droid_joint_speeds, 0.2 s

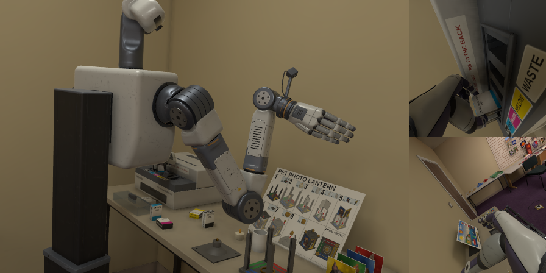R joints 28 13 17 141 120 105 -94, 368 -523 524, 66 -66 -36, -71 -71 0, 96, tips 15 -12 123, 21 106 124, 4 106 125, -13 107 122, -28 104 102. L joints 35 32 -32 62 -24 -43 3, 713 495 168, 25 86 -44, -96 28 0, 27, tips 14 -18 124, 14 -76 125, 6 -45 63, -10 -43 56, -22 -41 51. Torso joints 850. Base. Camera -704 -888 632, 78 61 -15, 63 -78 7

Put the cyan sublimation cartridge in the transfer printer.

[0.00, 0.00, 0.00, 0.00, 0.00, 0.00, 0.00, 0.00, 0.000, 0.000, 0.000, 0.000, 0.000, 0.000, 0.000, 0.000, 0.000, 0.000, 0.000, 0.000, 0.000, 0.000, 0.000, 0.00, 0.00, 0.00, 0.00, 0.00, 0.00, 0.00, 0.68, -0.002, 0.091, 0.015, -0.012, -0.097, 0.015, 0.000, 0.000, 0.000, 0.000, 0.000, 0.000, 0.000, 0.000, 0.000, 0.000, 0.000, 0.000, 0.00]
